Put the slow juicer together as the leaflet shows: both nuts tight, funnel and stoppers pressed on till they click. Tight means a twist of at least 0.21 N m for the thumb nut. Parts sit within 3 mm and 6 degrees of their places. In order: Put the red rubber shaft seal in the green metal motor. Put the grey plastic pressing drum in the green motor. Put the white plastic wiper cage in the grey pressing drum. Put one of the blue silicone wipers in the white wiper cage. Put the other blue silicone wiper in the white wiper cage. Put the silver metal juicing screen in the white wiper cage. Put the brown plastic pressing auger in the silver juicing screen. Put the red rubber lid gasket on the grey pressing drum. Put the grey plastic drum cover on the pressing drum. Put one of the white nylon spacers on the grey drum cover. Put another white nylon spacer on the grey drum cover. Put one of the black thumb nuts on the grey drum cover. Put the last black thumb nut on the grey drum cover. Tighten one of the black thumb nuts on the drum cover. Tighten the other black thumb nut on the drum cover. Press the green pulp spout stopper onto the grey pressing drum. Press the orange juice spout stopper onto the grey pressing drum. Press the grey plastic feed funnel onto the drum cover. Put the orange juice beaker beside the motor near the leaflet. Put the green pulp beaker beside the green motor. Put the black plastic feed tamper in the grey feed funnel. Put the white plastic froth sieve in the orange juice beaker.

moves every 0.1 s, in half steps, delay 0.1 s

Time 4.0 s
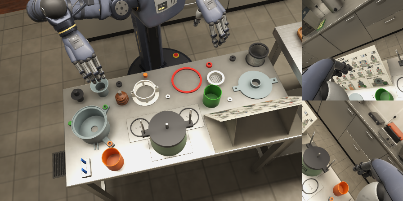C561 R433682387500600500556500417096t515488623i521606624m504606625r487607622l472604602e373678454 L531684416500600500444500583096t515512623i521394624m504394625r487393622l472396602e571660493

hold
R500494500 L500494500
R500482500e500482500 L500482500e500482500
R502466501e498466499 L499466502e502464501
R500454503e500454500 L500454503e500456500
R500446503e503448502 L502446501e497456500
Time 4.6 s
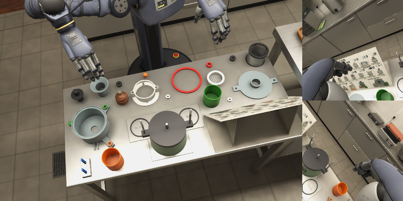C561 R433676386500600500556500417096t515488623i521606624m504606625r487607622l472604602e374674454 L531678416500600500444500583096t515512623i521394624m504394625r487393622l472396602e570656493

R500448500e503450502 L500450500e497456500
R500456500e500458500 L500458500e499458502
R500462500e498464499 L500462500e502460501
R500462500e498462499 L500460500e502460501
R500466500e498464499 L502464501e503462500
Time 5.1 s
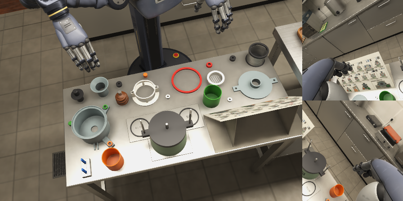C561 R433664387500600500556500417096t515488623i521606624m504606625r487607622l472604602e374661454 L531666416500600500444500583096t515512623i521394624m504394625r487393622l472396602e570644493

R502478501e497476498 L502478501e506470499
hold
hold
hold
hold
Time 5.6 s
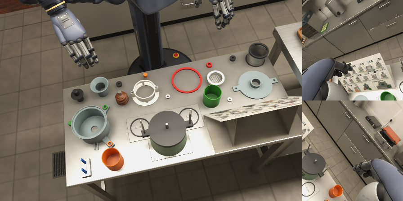C561 R433660387500600500556500417096t515488623i521606624m504606625r487607622l472604602e373656454 L531662416500600500444500583096t515512623i521394624m504394625r487393622l472396602e571638493

hold
B502500496
B507500484
B514500466
R496502495 L499502494 B520499450
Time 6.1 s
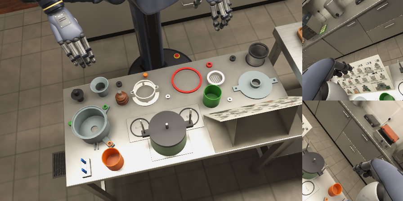C561 R430660387500600500553500415096t515488623i521606624m504606625r487607622l472604602e373656455 L529661413500600500447500585096t515512623i521394624m504394625r487393622l472396602e571638490

L496502492 B523499441
B524499441
B522499447
B517499458
L504498505 B510500475
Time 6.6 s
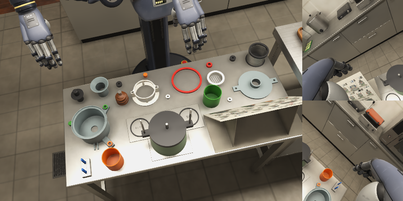C561 R406660389500600500534500406096t515488623i521606624m504606625r487607622l472604602e365656468 L508662394500600500466500594096t515512623i521394624m504394625r487393622l472396602e565638462

hold
R505496504 L505498506
hold
hold
L500500497
